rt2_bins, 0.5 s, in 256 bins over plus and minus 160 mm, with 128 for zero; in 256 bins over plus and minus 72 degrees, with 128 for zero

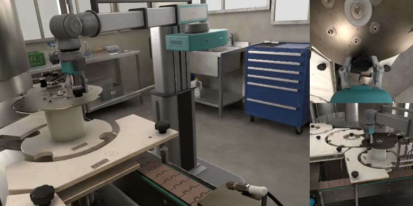R 374 -904 162, 1 0 -100, -27 96 0, 44. Camera 1140 -1210 371, -75 59 -32, 64 77 -8

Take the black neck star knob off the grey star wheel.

0 128 128 122 128 128 128 130
